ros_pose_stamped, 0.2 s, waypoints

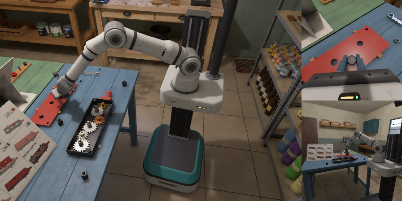R 262 -712 36, -30 -59 -75, -89 45 1, 27. Base. Camera 1042 67 898, -70 -19 -68, -27 96 1
pose: {position: {x: 0.2618, y: -0.7119, z: 0.0364}, orientation: {x: 0.491, y: -0.795, z: 0.184, w: 0.305}}
gripper: {position: 0.0269}
base: {forward: 0.0000, left: 0.0000, turn_left: 0.000}

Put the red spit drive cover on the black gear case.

pose: {position: {x: 0.2619, y: -0.7094, z: 0.0714}, orientation: {x: 0.486, y: -0.799, z: 0.180, w: 0.305}}
gripper: {position: 0.0141}
base: {forward: 0.0008, left: 0.0000, turn_left: 0.000}
